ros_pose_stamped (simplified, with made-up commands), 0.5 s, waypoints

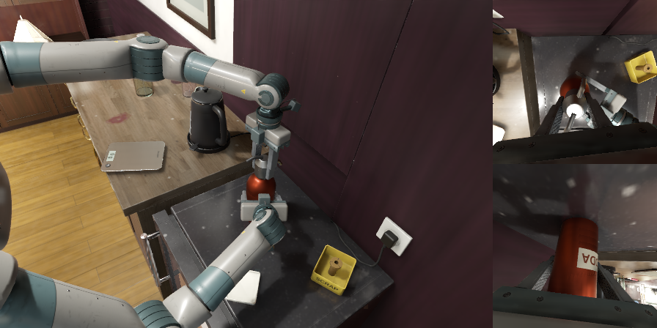R 728 -12 90, 40 76 -51, -88 47 0, 90. L 723 -21 219, 0 0 -100, 19 -98 0, 49. Base. Camera 327 -573 855, 38 63 -68, 87 -49 4
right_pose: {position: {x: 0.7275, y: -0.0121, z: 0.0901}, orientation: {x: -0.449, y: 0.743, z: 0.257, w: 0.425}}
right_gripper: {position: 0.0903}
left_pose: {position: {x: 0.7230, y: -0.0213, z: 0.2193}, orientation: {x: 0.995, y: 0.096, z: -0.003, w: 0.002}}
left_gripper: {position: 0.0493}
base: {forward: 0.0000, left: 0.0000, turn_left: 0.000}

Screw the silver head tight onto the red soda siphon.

right_pose: {position: {x: 0.7276, y: -0.0124, z: 0.0898}, orientation: {x: -0.449, y: 0.744, z: 0.256, w: 0.424}}
right_gripper: {position: 0.0799}
left_pose: {position: {x: 0.7230, y: -0.0208, z: 0.2192}, orientation: {x: 0.965, y: -0.264, z: -0.001, w: 0.001}}
left_gripper: {position: 0.0393}
base: {forward: -0.0001, left: 0.0002, turn_left: 0.000}
